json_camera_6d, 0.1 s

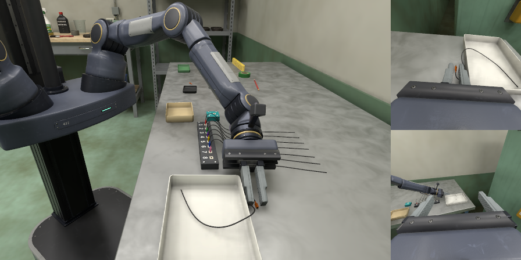R -369 -157 342, 96 21 -16, -23 37 -90, 110. L 113 126 443, -1 77 -63, -100 -1 0, 13. Camera 328, 0 -89 -46
{"right": {"position": [-0.369, -0.157, 0.342], "rotation": [0.132, -0.903, -0.408, -0.232, 0.372, -0.899], "gripper": 0.110}, "left": {"position": [0.113, 0.126, 0.443], "rotation": [0.003, -0.632, -0.775, -1.000, -0.009, 0.004], "gripper": 0.013}}

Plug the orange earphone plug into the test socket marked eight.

{"right": {"position": [-0.369, -0.157, 0.342], "rotation": [0.132, -0.904, -0.407, -0.232, 0.371, -0.899], "gripper": 0.110}, "left": {"position": [0.113, 0.126, 0.443], "rotation": [0.004, -0.632, -0.775, -1.000, -0.010, 0.002], "gripper": 0.013}}
